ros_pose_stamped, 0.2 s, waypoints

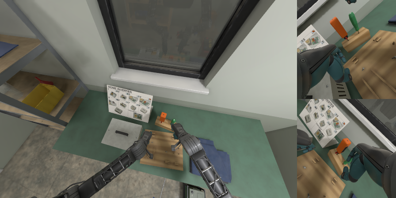R 416 -126 230, 1 0 -100, 94 34 0, 10, tips 18 29 106, 18 65 108, 6 44 74, -10 40 66. L 354 42 119, 0 -1 -100, -98 20 0, 12, tips 17 -27 106, 18 -65 107, 6 -44 72, -10 -40 65. Base. Head 11 59. Camera 227 13 946, 51 10 -86, 20 -98 0
right_pose: {position: {x: 0.4162, y: -0.1262, z: 0.2301}, orientation: {x: 0.573, y: 0.819, z: 0.000, w: 0.003}}
right_gripper: {position: 0.0103}
right_thumb: {thumb_x: 0.0177, thumb_y: 0.0291, thumb_z: 0.1062}
right_index: {index_x: 0.0181, index_y: 0.0651, index_z: 0.1075}
right_middle: {middle_x: 0.0065, middle_y: 0.0437, middle_z: 0.0738}
right_ring: {ring_x: -0.0099, ring_y: 0.0402, ring_z: 0.0662}
left_pose: {position: {x: 0.3538, y: 0.0418, z: 0.1190}, orientation: {x: 0.634, y: -0.774, z: 0.002, w: 0.004}}
left_gripper: {position: 0.0119}
left_thumb: {thumb_x: 0.0170, thumb_y: -0.0273, thumb_z: 0.1057}
left_index: {index_x: 0.0176, index_y: -0.0649, index_z: 0.1068}
left_middle: {middle_x: 0.0061, middle_y: -0.0435, middle_z: 0.0724}
left_ring: {ring_x: -0.0099, ring_y: -0.0398, ring_z: 0.0650}
base: {forward: 0.0000, left: 0.0000, turn_left: 0.000}
head: {pan: 0.199, tilt: 1.028}

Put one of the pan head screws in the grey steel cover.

right_pose: {position: {x: 0.4177, y: -0.1290, z: 0.2331}, orientation: {x: 0.573, y: 0.819, z: -0.004, w: 0.001}}
right_gripper: {position: 0.0097}
right_thumb: {thumb_x: 0.0177, thumb_y: 0.0289, thumb_z: 0.1062}
right_middle: {middle_x: 0.0057, middle_y: 0.0435, middle_z: 0.0737}
right_ring: {ring_x: -0.0099, ring_y: 0.0401, ring_z: 0.0663}
left_pose: {position: {x: 0.3409, y: -0.0011, z: 0.0755}, orientation: {x: 0.739, y: -0.674, z: 0.005, w: 0.000}}
left_gripper: {position: 0.0145}
left_thumb: {thumb_x: 0.0169, thumb_y: -0.0260, thumb_z: 0.1067}
left_index: {index_x: 0.0167, index_y: -0.0676, index_z: 0.1075}
left_middle: {middle_x: 0.0061, middle_y: -0.0435, middle_z: 0.0743}
left_ring: {ring_x: -0.0099, ring_y: -0.0401, ring_z: 0.0659}
base: {forward: 0.0004, left: 0.0003, turn_left: 0.001}
head: {pan: 0.212, tilt: 1.031}
